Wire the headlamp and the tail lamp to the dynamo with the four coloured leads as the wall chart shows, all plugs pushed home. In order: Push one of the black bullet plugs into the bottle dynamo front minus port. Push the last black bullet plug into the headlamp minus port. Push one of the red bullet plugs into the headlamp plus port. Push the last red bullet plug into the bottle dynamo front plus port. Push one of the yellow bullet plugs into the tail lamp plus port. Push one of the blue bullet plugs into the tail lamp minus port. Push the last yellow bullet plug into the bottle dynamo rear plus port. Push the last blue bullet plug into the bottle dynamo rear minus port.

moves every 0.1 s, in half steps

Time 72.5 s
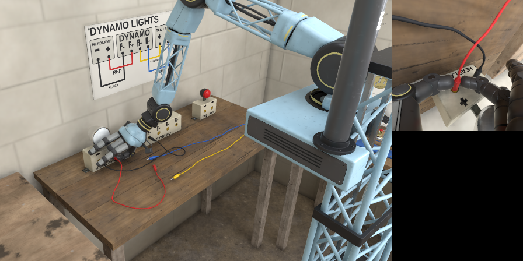C530 R422699541434572478459440431009t500482656i530597676m500514660r470597675e505540550

R504496499t500498499m500501499
R512484502t500494500i500506497m500506499r500506497
R523468509t500493501i500516491m500508500r500515491
R541452507505508489500i500521487m500506501r500517490e521434493
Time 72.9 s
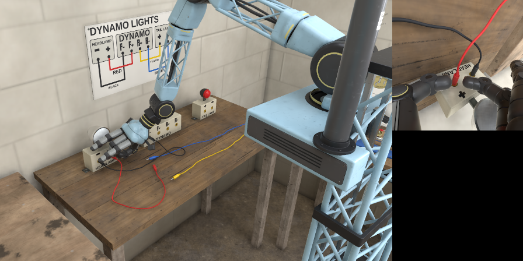C530 R426694542434572479458441431020t500477656i530608670m500520659r470605670e506536550

R558444498513518478500t500499502i500518487r500516490e505400449
R571450484516524470500t500501501i500511491r500512492e481392404
R576468478515528464500i500508493r500510492e471410387
R580486479513532458500i500508493r500507494e469430387
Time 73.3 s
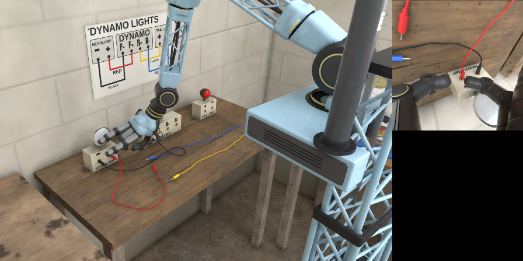C530 R442686540450587498434460436021t500477658i530620661m500522660r470621660e505516535

R592498480510538454500i500505496e467448385
R594510479508540451500i500505496e463470390
R584532481504540451500i500502498
R563548488500536456500r500501499
